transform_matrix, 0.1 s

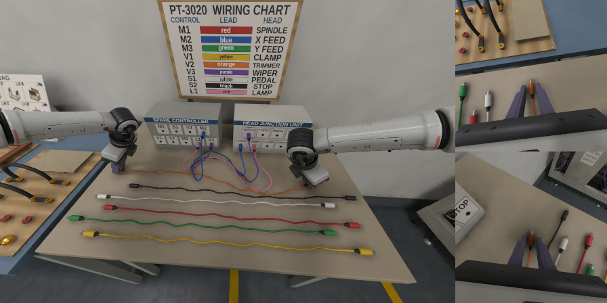R 491 -279 21, 19 -46 -87, -93 -38 0, 26. L 520 461 20, 0 51 -86, 100 -1 0, 26. Base. Head 3 44. Camera 152 4 488, 72 4 -69, 5 -100 0
right matrix: 0.326 -0.926 0.190 0.491 -0.801 -0.377 -0.464 -0.279 0.502 -0.001 -0.865 0.021; gripper: 0.026
left matrix: 0.014 1.000 0.003 0.520 0.862 -0.013 0.506 0.461 0.506 -0.005 -0.862 0.020; gripper: 0.026
base: 0.000 0.000 0.000
head: 0.054 0.768

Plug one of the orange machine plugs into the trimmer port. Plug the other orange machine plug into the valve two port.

right matrix: 0.327 -0.926 0.190 0.491 -0.801 -0.379 -0.463 -0.279 0.501 -0.001 -0.866 0.018; gripper: 0.000
left matrix: 0.011 1.000 0.005 0.520 0.864 -0.012 0.503 0.460 0.503 -0.001 -0.865 0.018; gripper: 0.000
